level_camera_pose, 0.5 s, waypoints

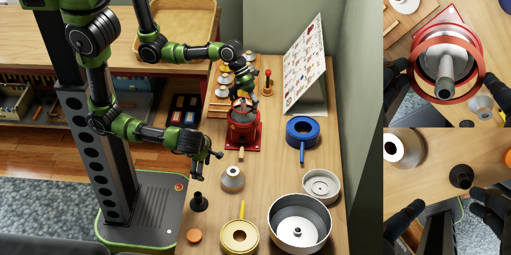R -68 1278 1028, 0 100 0, -40 0 -92, 57, tips 0 -38 145, 12 36 146, -12 36 146. L 104 1252 1334, -2 100 1, 66 2 -75, 95, tips 0 56 146, 12 -57 147, -12 -57 147. Base. Camera 2190, -6 72 70, 100 9 0
R483819507500600500460500408057t500500500i500500500m500500500 L526813584498600501566502425095t500500500i500500500m500500500 B500500500

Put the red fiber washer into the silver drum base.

R483819507500600500460500408058 L526824584499600501566501425081t500492501i500507500m500508501
